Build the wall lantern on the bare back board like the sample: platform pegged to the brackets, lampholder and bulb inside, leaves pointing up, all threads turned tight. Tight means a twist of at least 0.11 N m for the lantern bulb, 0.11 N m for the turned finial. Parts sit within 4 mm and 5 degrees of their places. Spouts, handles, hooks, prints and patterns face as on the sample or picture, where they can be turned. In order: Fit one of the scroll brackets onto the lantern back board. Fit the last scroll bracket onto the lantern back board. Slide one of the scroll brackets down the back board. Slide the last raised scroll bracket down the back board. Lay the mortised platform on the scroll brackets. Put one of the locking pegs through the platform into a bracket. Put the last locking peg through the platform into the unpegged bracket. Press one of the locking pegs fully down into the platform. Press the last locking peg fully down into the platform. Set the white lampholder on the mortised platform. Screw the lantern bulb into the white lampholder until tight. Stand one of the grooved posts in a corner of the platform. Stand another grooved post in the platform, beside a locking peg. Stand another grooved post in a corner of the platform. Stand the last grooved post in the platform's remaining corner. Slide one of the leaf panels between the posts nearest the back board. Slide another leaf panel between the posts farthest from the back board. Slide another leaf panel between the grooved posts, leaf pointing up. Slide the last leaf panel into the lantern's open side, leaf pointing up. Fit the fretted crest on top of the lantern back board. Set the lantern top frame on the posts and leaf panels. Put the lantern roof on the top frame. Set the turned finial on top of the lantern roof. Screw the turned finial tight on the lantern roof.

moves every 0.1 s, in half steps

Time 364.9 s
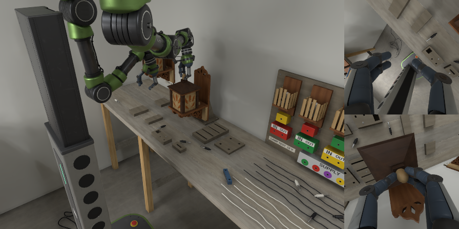C530 R516643608487596526458471586014t500483645i512515646m488515647e493576525 L460650594466593516589537475044t500531645i512470646m488470646e409631535

R493496495500642500500
R493496495501642502500
R495498497501644502500
R493498498503644503500
R494498500503644503500
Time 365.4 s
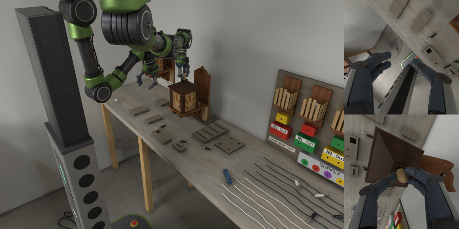C530 R515643608517596524551471581014t500483645i512515646m488515647e493576525 L460650594466593516589537475044t500531645i512470646m488470646e409631535

R496496501503642503500
R496496501501642504500
R497496503501644504500
R497496503503644503500
R500496503501644502500
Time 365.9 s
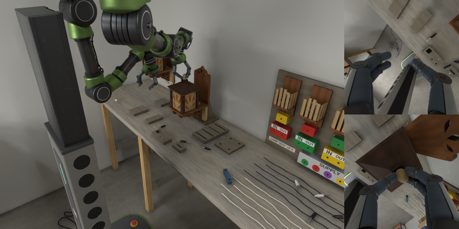C530 R515643609529596501596471506014t500483645i512515646m488515647e493575526 L460650594466593516589537475044t500531645i512470646m488470646e409631535

R500496503503644500500
R501496502503642500500
R501498502503642500500
R503498500503642500500
R502498499503642500500
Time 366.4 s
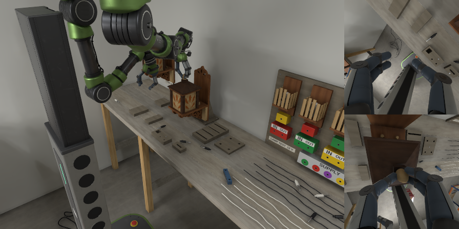C530 R516643609518596477561471426014t500483645i512515646m488515647e493576525 L460650594466593516589537475044t500531645i512470646m488470646e409631535

R503498497503638500500
R502496499503618500500
R502496499503590500500
R500496497503556500500
hold
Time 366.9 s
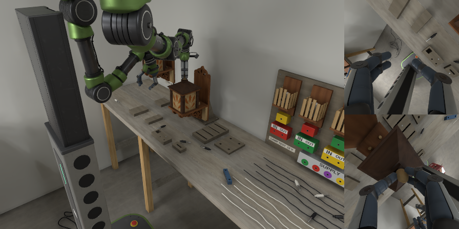C530 R516643609499596472496472404014t500483645i512515646m488515647e493578524 L460650594466593516589537475044t500531645i512470646m488470646e408631535

R499496496500512500500
hold
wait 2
Rt500510496i500493497m500491497
Rt500503499i500498499m500497499
Rt500499500i500501500m500501500
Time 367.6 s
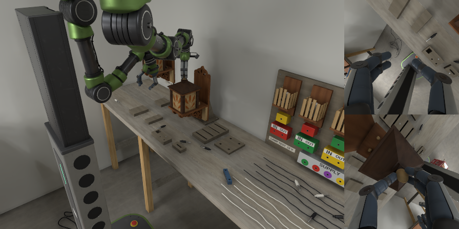C530 R516643609497596472491471405017t500482645i512516646m488516647e493577525 L460650594466593516589537475044t500531645i512470646m488470646e408631535

Rt500498500i500502500m500502500
Rt500497500i500503500m500503500
Rt500496500i500504500m500504500
R498498494t500493500i500508500m500508499
Rt500495500i500506500
Rm500504500
hold
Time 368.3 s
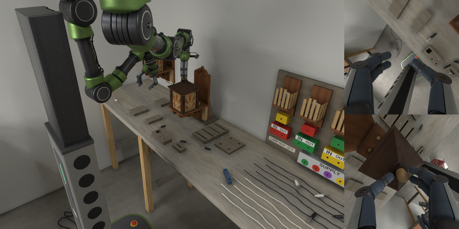C530 R516643609497596472491472405033t500475645i512524646m488525646e493578525 L460650594466593516589537475044t500531645i512470646m488470646e408631535

R500498494500498500500
R499498496500484500500
R498498494500462500500
R495498494500428500500
R493498492500396500500
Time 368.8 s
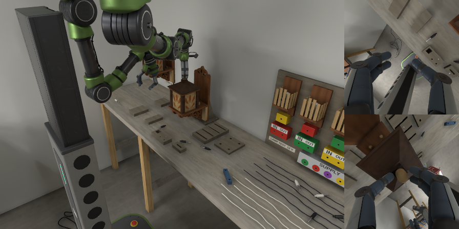C530 R516643609502596471506471404033t500475645i512524646m488525647e493577525 L460650594466593516589537475044t500531645i512470646m488470646e408631535

R493496492500374500500
R493496492501364502500
R496496493501360502500
R496498493501358502500
R498498491501358502500
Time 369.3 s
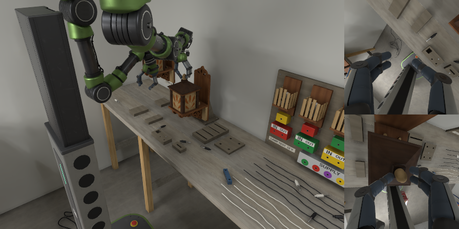C530 R516643609524596485582471450033t500475645i512524646m488525647e493577525 L460650594466593516589537475044t500531645i512470646m488470646e408631535

R497498490501358502500
R497496490500358503500
R497496490500358503500
R499496490498358501500
R499498490498358501500
